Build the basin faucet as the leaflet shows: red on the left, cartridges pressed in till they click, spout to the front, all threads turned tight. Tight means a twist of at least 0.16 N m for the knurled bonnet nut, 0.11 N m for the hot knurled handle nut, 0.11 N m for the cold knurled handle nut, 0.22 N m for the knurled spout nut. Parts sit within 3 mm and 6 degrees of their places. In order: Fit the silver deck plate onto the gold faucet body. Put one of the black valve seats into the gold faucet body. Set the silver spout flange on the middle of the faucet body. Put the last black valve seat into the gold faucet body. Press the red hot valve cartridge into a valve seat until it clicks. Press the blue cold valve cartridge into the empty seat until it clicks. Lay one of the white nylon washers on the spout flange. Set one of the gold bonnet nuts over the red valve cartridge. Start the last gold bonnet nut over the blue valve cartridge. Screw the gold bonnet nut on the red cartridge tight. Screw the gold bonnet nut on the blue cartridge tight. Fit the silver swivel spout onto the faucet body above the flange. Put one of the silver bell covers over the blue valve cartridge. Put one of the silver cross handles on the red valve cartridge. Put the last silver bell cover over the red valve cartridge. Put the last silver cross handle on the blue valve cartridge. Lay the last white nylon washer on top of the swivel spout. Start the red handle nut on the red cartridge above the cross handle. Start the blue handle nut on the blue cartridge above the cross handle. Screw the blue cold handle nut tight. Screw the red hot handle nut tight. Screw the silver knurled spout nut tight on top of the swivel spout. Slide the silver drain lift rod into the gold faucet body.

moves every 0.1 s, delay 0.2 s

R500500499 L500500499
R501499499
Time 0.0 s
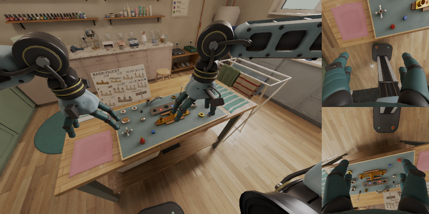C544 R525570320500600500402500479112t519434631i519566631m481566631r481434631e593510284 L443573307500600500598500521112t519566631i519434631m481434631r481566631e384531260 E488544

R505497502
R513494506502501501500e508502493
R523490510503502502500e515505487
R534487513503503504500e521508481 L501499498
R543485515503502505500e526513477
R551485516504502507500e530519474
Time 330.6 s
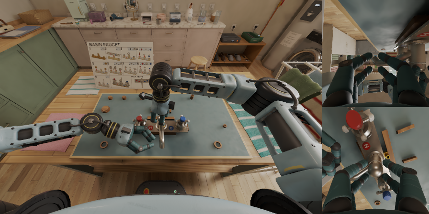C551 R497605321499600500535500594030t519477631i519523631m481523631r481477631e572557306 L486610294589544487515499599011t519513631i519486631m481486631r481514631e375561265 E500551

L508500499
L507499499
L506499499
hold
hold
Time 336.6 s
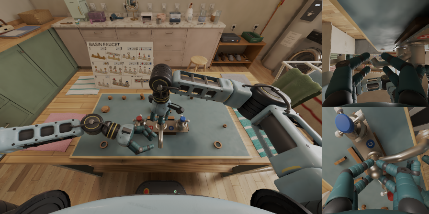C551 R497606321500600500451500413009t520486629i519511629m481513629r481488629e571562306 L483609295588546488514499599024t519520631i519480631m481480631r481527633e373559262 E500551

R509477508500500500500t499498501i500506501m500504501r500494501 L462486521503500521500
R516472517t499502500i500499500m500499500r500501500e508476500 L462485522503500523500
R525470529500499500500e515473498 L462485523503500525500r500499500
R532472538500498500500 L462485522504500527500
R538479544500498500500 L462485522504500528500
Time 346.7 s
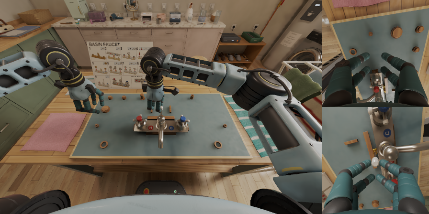C551 R492599333501600499477499403020t518482631i519518631m481511629r481488629e563551308 L426591327501600501515499599024t519520631i519480631m481480631r481520631e376545268 E500551

R502496498m500505501
R502489499m500503501r500497501
R510483498
R524481497
R540484495t500493500i500507500m500508500r500492500
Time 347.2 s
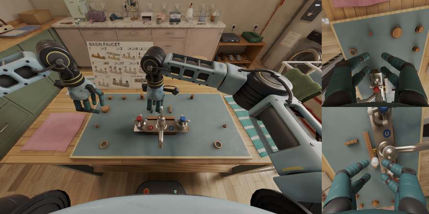C551 R492597333501600499477499403026t518479631i519521631m481520631r481480631e564550307 L426591327501600501515499599024t519520631i519480631m481480631r481520631e376545268 E500551

R553489495
R561493494
R565495493m500503500
R566497493
R566499493
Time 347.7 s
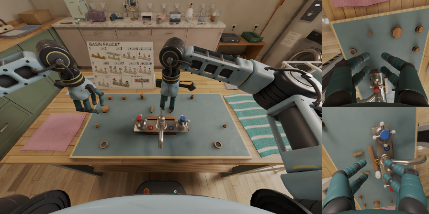C551 R511592331500600500477500403039t518472631i519527631m481528631r481473631e583549302 L426591327501600501515499599024t519520631i519480631m481480631r481520631e376545268 E500551

R566500493
R566500493500499500500
R565500493
R565500493
R561500493
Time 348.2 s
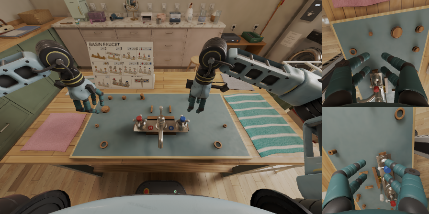C551 R539591329500600500478500403040t518472631i519528631m481528631r481472631e605551288 L426591327501600501515499599024t519520631i519480631m481480631r481520631e376545268 E500551

R556501493
R545501494
R533500496
R522500497
R513500498
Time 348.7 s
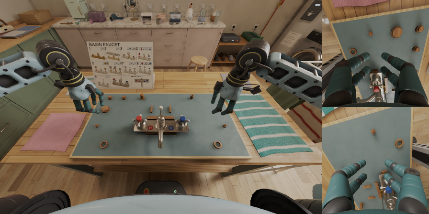C551 R562592327500600500478500402040t518472631i519528631m481528631r481472631e616552273 L426591327501600501515499599024t519520631i519480631m481480631r481520631e376545268 E500551

R507500498
hold
hold
hold
hold
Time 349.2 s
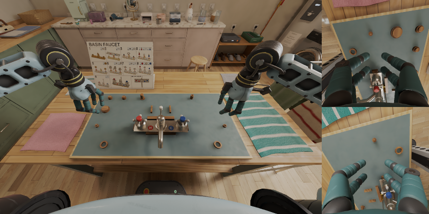C551 R567592326500600500478500402040t518472631i519528631m481528631r481472631e617552271 L426591327501600501515499599024t519520631i519480631m481480631r481520631e376545268 E500551

hold
hold
hold
R499499499
hold
hold
R500500499
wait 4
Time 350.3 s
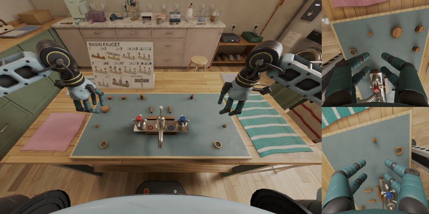C551 R566592326500600500478500402040t518472631i519528631m481528631r481472631e617552271 L426591327501600501515499599024t519520631i519480631m481480631r481520631e376545268 E500551

hold
hold
hold
hold
hold
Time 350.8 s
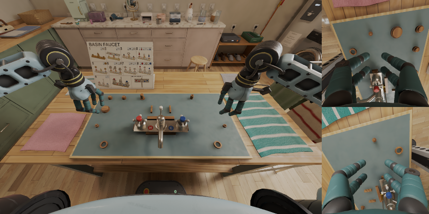C551 R566592326500600500478500402040t518472631i519528631m481528631r481472631e617552271 L426591327501600501515499599024t519520631i519480631m481480631r481520631e376545268 E500551

done
